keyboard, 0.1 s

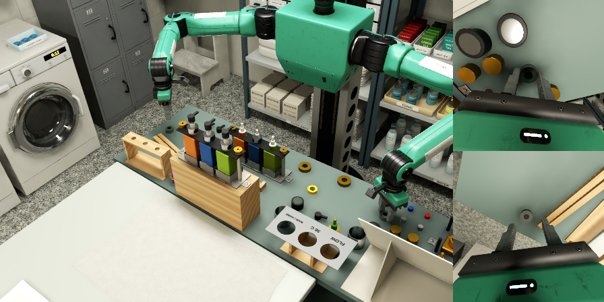R -308 1061 1501, 1 100 -1, 5 -1 -100, 52. L 437 1139 983, 0 100 0, -35 0 94, 35. Base. Camera 1162, -5 65 76, 100 7 0

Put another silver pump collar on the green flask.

R> a2 f14 w1 L> x6
